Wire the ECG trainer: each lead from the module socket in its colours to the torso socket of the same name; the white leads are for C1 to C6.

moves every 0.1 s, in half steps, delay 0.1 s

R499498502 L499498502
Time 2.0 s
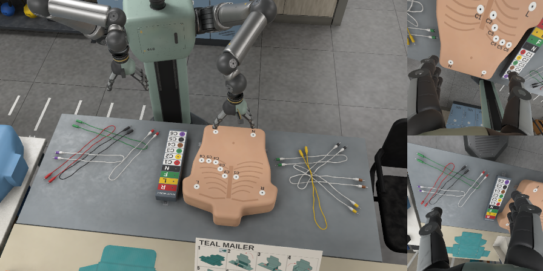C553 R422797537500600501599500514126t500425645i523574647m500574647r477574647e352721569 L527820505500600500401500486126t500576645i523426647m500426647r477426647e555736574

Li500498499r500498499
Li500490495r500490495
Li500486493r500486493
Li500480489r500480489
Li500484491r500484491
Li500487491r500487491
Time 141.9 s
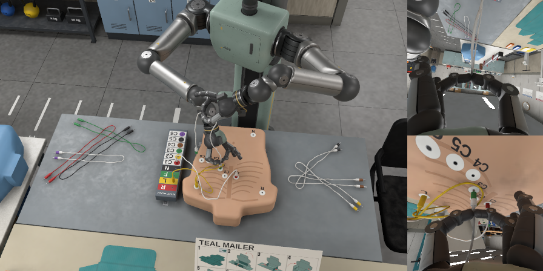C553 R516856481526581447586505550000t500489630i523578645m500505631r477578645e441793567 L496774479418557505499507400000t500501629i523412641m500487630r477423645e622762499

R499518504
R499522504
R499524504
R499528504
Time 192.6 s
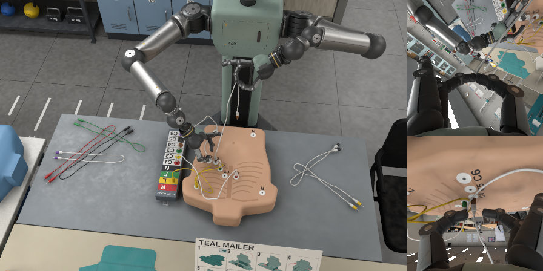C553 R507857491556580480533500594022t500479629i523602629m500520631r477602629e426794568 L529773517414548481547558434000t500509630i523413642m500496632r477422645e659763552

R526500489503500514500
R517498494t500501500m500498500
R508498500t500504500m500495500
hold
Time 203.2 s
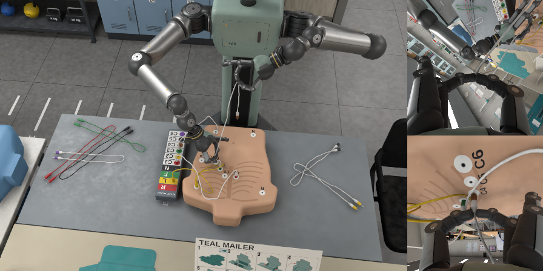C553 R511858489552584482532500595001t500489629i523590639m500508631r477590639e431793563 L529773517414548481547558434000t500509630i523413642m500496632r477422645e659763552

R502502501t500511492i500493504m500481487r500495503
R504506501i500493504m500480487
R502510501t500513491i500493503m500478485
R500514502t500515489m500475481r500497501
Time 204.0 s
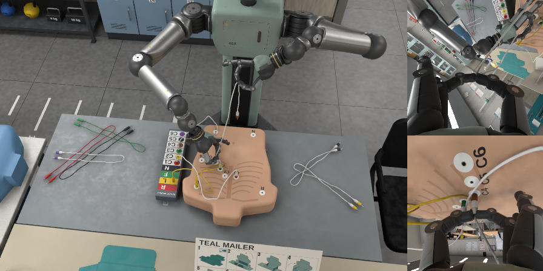C553 R512859488552583481532501595000t500491626i523578645m500505627r477582643e432794563 L529773517414548481547558434000t500509630i523413642m500496632r477422645e659763552

R495526505t500520485m500468472
R493528506t500520488m500469475 L498500500
R493530506t500519489m500469477
R492534508
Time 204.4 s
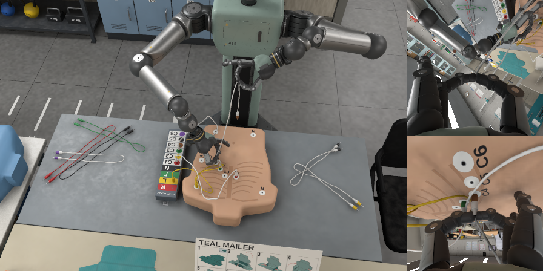C553 R513860488552583481532501595000t500492623i523578645m500505625r477578645e432795563 L529773518414548481547558434000t500509630i523413642m500496632r477422645e659763552

R492534508
R489534507502502501500
R489536507
hold
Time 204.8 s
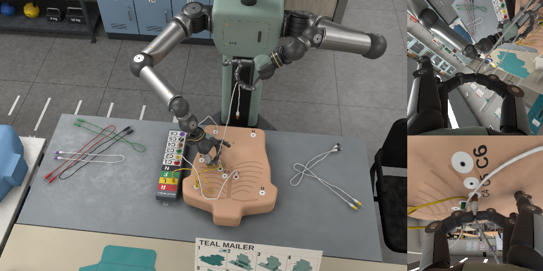C553 R513861488552583481533502595000t500492623i523579645m500505625r477578645e433795562 L529773518414548481547558434000t500509630i523413642m500496632r477422645e659763552

hold
R498500499500500500500
hold
R498504499
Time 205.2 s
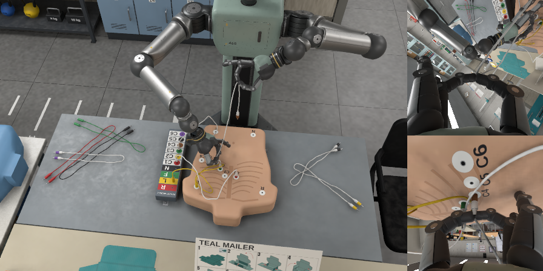C553 R513861488552584481532501595000t500493625i523578645m500504626r477578645e433794562 L529773517414548482547558434000t500509630i523413642m500496632r477422645e659763552

Rm500470475
Rt500518487
R500498502
hold
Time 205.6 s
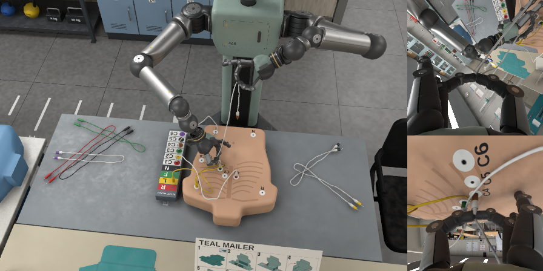C553 R513860488552583481533502595000t500493625i523578645m500504627r477578645e433795562 L529773517414548481547558434000t500509630i523413642m500496632r477422645e659763552

hold
hold
hold
R500498502
hold
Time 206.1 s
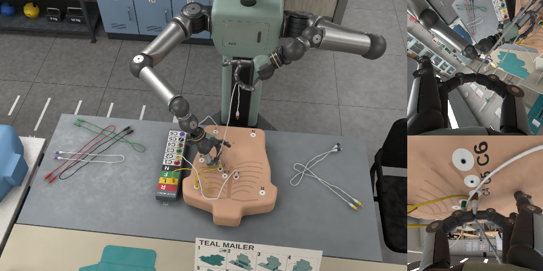C553 R513860488552583481533501595000t500493625i523578645m500504627r477578645e433795562 L529773517414548481547558434000t500509630i523413642m500496632r477422645e659763552

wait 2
Rt500518487m500471475r500501500
Rt500510493i500508496m500480486r500509496
Rt500498500i500517490m500498499r500514492
Rt500491503i500518489m500510503r500518488
Rt500491504i500513491m500512504r500516489
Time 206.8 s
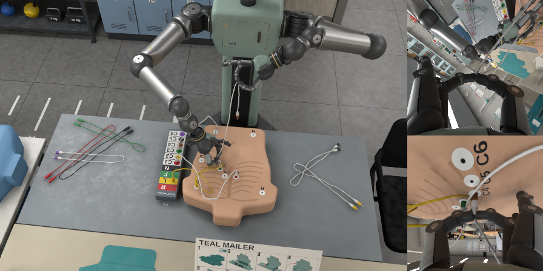C553 R513860488552583481533502595000t500492626i523588640m500503627r477587641e433795562 L529773517414548481547558434000t500509630i523413642m500496632r477422645e659763552

Rt500490504i500511491m500512504
Rt500492503m500506502
Rm500501500r500504497
R496500507t500495501m500501500
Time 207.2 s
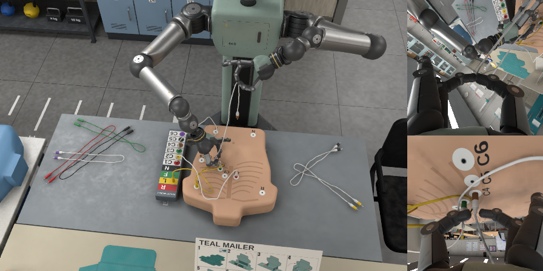C553 R513860488552583481533501595015t500482629i523601630m500515631r477600631e433795562 L529773517414548481547558434000t500509630i523413642m500496632r477422645e659763552

R480502517502500501500t500493500m500504500
R466496531
R471470542t500499499
R480442550
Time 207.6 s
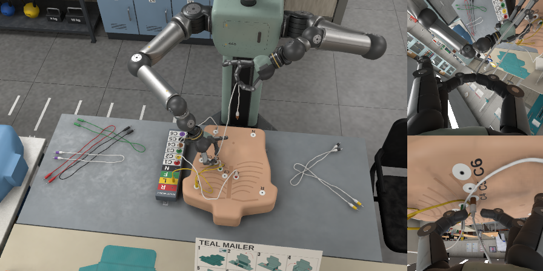C553 R509860492551584482533501594024t500476630i523602629m500518631r477603629e427794567 L529773517414548482547558434000t500509630i523413642m500496632r477422645e659763552

R492422560t500503500
R499414570502500500500t500502500
R506412573
R513408575502502500500
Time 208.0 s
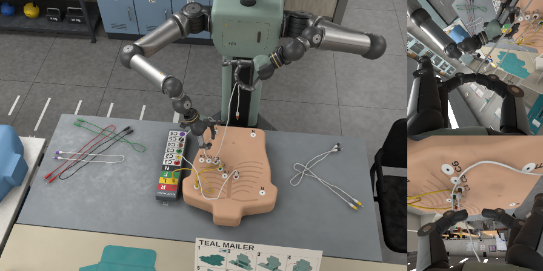C553 R507842506551584481533501594023t500479629i523602629m500519631r477603629e420787575 L529773517414548482547558434000t500509630i523413642m500496632r477422645e659763552

R518412574
R522416571e490446519
R526424564502500500500e499442513
R529436550e505450505
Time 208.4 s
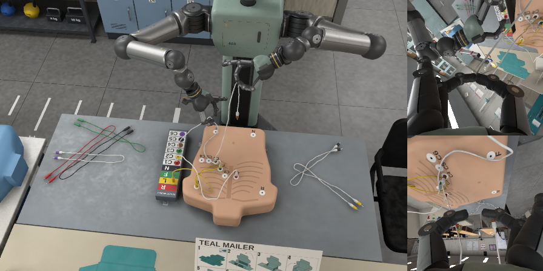C553 R511822523551584481534500594022t500479629i523602629m500519631r477603629e417777579 L529773517414548482547558434000t500509630i523413642m500496632r477422645e659763552

R531452532e511460495
R527468516502500500500e515464492
R516484506
R505494503
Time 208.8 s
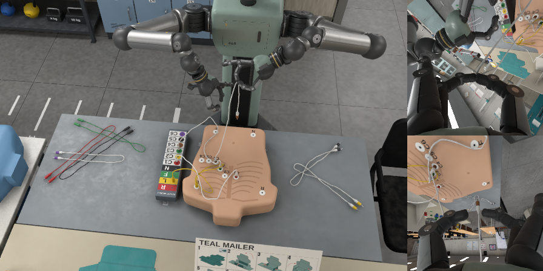C553 R516815527551584482535499594022t500479629i523602629m500519631r477603629e419769579 L529773517414548482547558434000t500509630i523413642m500496632r477422645e659763552

hold
hold
R517514502
R536528497
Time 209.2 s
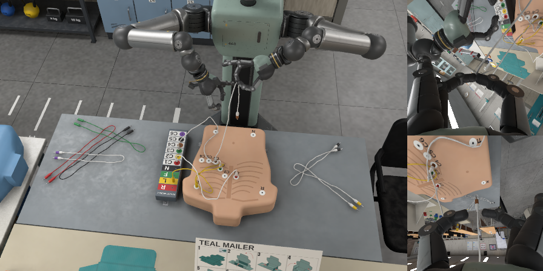C553 R517815527551584482535499594022t500479629i523602629m500519631r477603629e419770578 L529773517414548482547558434000t500509630i523413642m500496632r477422645e659763552

R548532492498498500500
R550526487
R550518487
R545512489
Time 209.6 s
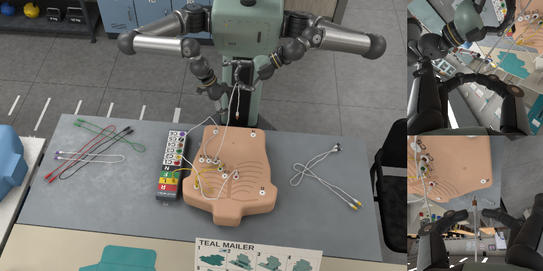C553 R527822525551584482534500594022t500479629i523602629m500519631r477603629e426772570 L529773517414548481547558434000t500509630i523413642m500496632r477422645e659763552

R533506492
R522502497t500501500m500498500
Rt500505500m500495500
Rm500495500
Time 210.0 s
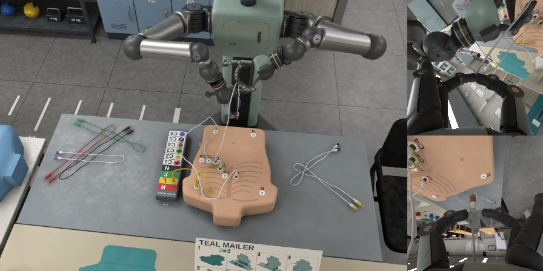C553 R534823523551584482534500594021t500479629i523602629m500518631r477603629e430772566 L529773517414548481547558434000t500509630i523413642m500496632r477422645e659763552

R498498500m500495500
Rt500504500m500495500
Rt500503500m500495500
Rt500503500m500495500
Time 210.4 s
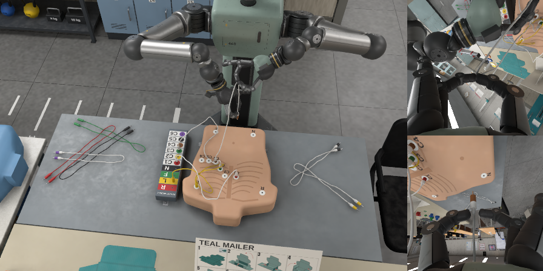C553 R534823522551584482534500594011t500484629i523602629m500512631r477603629e430772566 L529773517414548481547558434000t500509630i523413642m500496632r477422645e659763552

Rt500504500m500495500
Rt500504500m500494500
Rt500505499
Rt500501499m500498499
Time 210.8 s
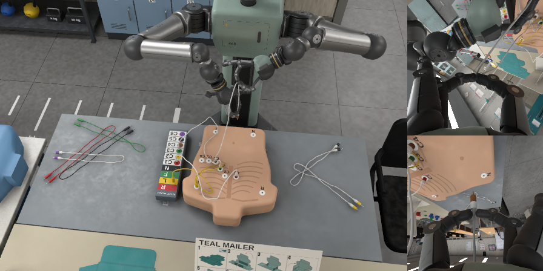C553 R534823522551584482534500594002t500487630i523602629m500507632r477603629e430772566 L529773517414548481547558434000t500509630i523413642m500496632r477422645e659763552

Rt500506496i500498502m500491494r500498501
Rt500510493i500495504m500484489r500495504
Rt500513491i500494505m500479485r500494505
Ri500494505r500494505
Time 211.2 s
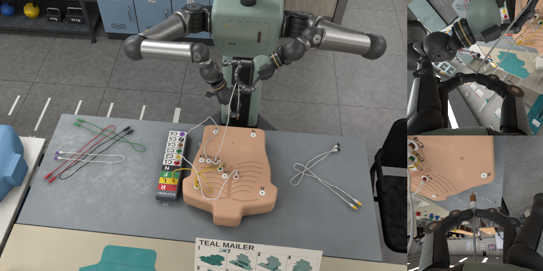C553 R534823522551584482534500594001t500488629i523600631m500507631r477599632e430772566 L529773517414548481547558434000t500509630i523413642m500496632r477422645e659763552

Ri500494505r500494505
Rt500513491i500493505r500494505
Ri500493504r500493505
Ri500493504r500493504
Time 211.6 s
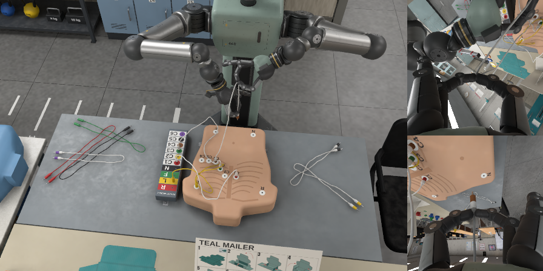C553 R534823522551584482534500594001t500488630i523592637m500507631r477593637e430772566 L529773517414548481547558434000t500509630i523413642m500496632r477422645e659763552

R497498503i500493504r500496502 L499498502502498500500
R480498503i500493504r500496502 L495500503507492496500
R459498502500502500500i500493504r500494503 L489502505515486492500
R439500503500506500500i500494503r500493504 L479506507521482486500
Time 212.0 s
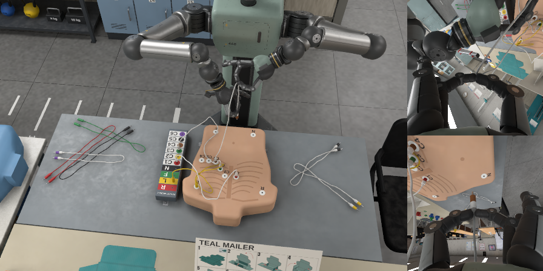C553 R531823522551584482534500594001t500488630i523584642m500507631r477587641e427773568 L529773517416551480551560438000t500509630i523413642m500496632r477422645e657760551

R422502503502512500500t500514491i500494503e456504548 L471510509529476483500
R406506503502518501500i500496502r500495502 L461520510534472481500
R395510501502522501500 L455530511538468480500
R389520501504528501500 L450540513540466480500
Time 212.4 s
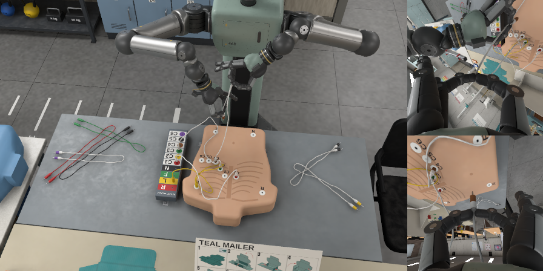C553 R513824522548585477544499590001t500488630i523578645m500507632r477579645e416775581 L522777519427565479568564464000t500509630i523413642m500496632r477422645e642751545

R391528500505532503500 L445548512540464478500
R397538501503532503500 L445560512542464477500e393474475
R405550501503530503500 L445572512542466477500e393488477
R416566500503524503500 L447584511540466480500m500512491e395508477
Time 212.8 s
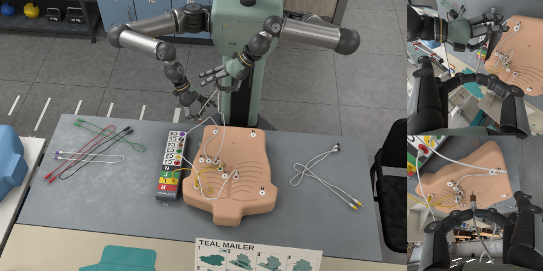C553 R489832521541586469563497577001t500488630i523578645m500507632r477578645e407780596 L510790521445582485583556504000t500509630i523413642m500496632r477422645e619746540

R428578501503520503500 L451594510540466480500m500511492
R447586501502514501500 L461598508536468481500t500492495m500513491
R459592502 L467600508534470481500t500493495m500511492e420532485
R476586502 L477586506529476485500m500512491e438522493
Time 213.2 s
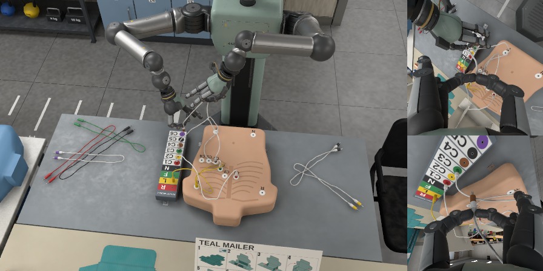C553 R474850521536587467573496568001t500488630i523578645m500507632r477578645e404787605 L499811523460592500584536539000t500509630i523413642m500496632r477422645e599752535

R488572501 L484570504522482488500t500491494m500514490e455524495
R497556503 L493550504515486494500t500490493m500516488e469528493
R500538502 L497536503509490496500t500493496m500511492r500501500e478522495
R502516501 L500516502
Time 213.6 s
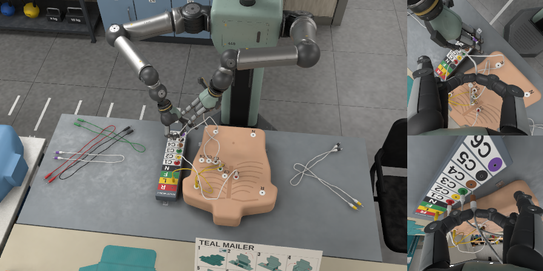C553 R471865521536587467573496568001t500488630i523578645m500507632r477578645e403791606 L496826523467594510580522555000t500509630i523413642m500496632r477422645e592757534

R503504503
L503498503500500500500r500499500
hold
hold
